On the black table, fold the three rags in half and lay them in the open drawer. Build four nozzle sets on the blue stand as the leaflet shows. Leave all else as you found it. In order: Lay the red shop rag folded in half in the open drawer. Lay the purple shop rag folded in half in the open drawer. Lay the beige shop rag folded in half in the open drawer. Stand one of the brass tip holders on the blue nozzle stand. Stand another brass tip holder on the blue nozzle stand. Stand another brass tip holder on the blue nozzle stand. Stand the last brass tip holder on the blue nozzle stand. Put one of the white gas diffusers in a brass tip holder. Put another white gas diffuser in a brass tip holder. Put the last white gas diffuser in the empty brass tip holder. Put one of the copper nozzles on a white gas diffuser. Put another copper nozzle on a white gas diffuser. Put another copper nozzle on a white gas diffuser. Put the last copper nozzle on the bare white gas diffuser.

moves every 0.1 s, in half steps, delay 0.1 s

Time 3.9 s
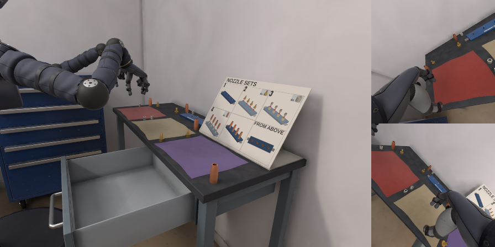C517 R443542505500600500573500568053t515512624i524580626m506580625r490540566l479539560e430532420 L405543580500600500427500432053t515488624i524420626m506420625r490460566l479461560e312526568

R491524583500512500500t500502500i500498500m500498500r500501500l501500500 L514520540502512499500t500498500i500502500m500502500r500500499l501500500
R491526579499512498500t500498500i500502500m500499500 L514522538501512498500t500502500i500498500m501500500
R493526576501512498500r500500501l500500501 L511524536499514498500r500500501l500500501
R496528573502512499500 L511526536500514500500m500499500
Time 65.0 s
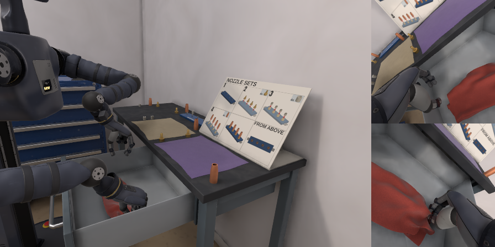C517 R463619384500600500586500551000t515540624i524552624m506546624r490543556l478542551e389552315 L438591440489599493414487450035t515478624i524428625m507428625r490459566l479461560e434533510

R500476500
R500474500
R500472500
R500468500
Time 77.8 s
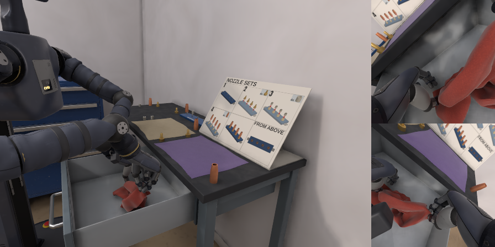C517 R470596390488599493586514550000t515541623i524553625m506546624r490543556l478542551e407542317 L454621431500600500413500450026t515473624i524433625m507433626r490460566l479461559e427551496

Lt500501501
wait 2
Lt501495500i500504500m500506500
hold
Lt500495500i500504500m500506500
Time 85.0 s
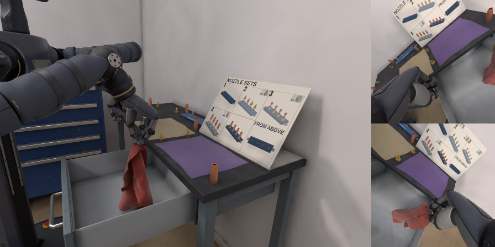C517 R469556387488599493585514550000t515541623i524553625m506546624r490543556l478542551e412529314 L437556442488599493414487450000t516460624i524450625m506452625r490459560l478460554e437496510

hold
hold
hold
hold
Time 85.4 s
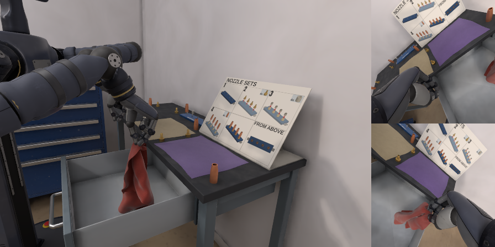C517 R469557387488599493585514550000t515541623i524553625m506546624r490543556l478542551e412529314 L437556442488599493414487450000t516460624i524450625m506452625r490458560l478460554e437496510

hold
hold
hold
hold
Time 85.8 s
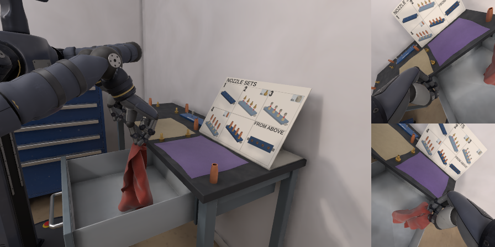C517 R469557387488599493585514550000t515541623i524553625m506546624r490543556l478542551e412529314 L437556442488599493414487450000t516460624i524450625m506452625r490458560l478460554e437496510

hold
hold
hold
hold
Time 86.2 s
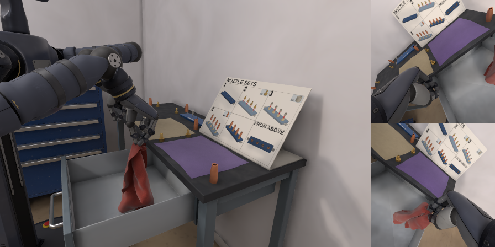C517 R469557387488599493585514550000t515541623i524553625m506546624r490543556l478542551e412529314 L437556442488599493414487450000t516460624i524450625m506452625r490458560l478460554e437496510

hold
hold
hold
hold
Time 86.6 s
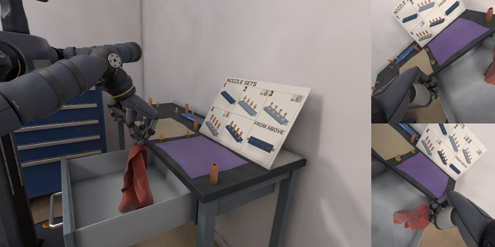C517 R469557387488599493585514550000t515541623i524553625m506546624r490543556l478542551e412529314 L437556442488599493414487450000t516460624i524450625m506452625r490458560l478460554e437496510

hold
hold
hold
hold
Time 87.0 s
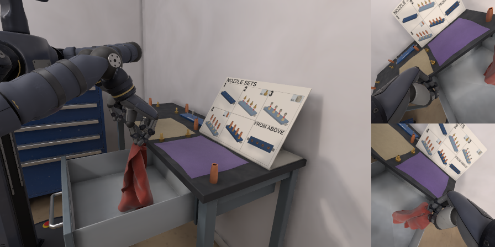C517 R469557387488599493585514550000t515541623i524553625m506546624r490543556l478542551e412529314 L437556442488599493414487450000t516460624i524450625m506452625r490458560l478460554e437496510

hold
hold
hold
R500488500 L498500499495500497500e497488503
R500478500 L495500497490498492500t499504500i500496501m500494501r500501502l501500501e495482505
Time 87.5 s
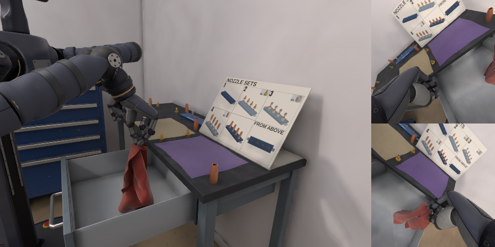C517 R469556387488599493585514550000t515541623i524553625m506546624r490543556l478542551e412529314 L437557442489599492414487450000t516460624i524450625m506452625r490458560l478460554e436495511

R500466500 L493500496487498489500t499513501i501486502m501483502r500500502l500500502e494476510
R498458501 L492502494482498486500t499520501i500479501m501479501r500499504
R500454500 L492506492479498485500t500517501i500481500m500481500r500499503l500500502
R501456502 L491506490479498483500t500510500i499487499m499488499r500500502
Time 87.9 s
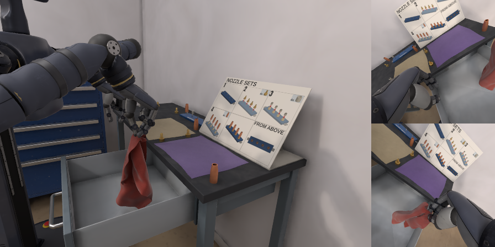C517 R469546387488599493586514550000t515541623i524553625m506546624r490543556l478542551e415527315 L435557440500597478414489450034t515478625i524429626m507430626r490458564l478460557e436493513

R501460502 L493506489481498482500r500501501l500500502
R500462500 L493506489481496482500r500501501
R500462500 L493508489481496484500m500499500e504526501
R500464500 L495508489479498485500r500501501e503532503
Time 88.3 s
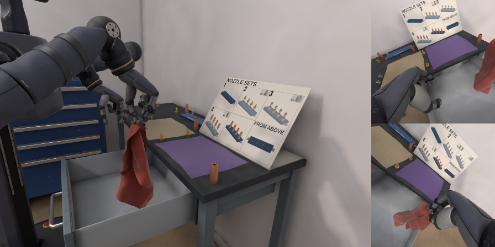C517 R469539387488599493586514550000t515541623i524553625m506546624r490543556l478542551e418526317 L434558437512593466414492450040t515480625i523425626m506426625r490459565l478460558e436497513

R500466500 L497510490479498483500r500501501l501501501
R500468500 L497510488479498483500
R498470501 L498512486479500485500e502544499
R500470500 L500514485479500485500e502560501
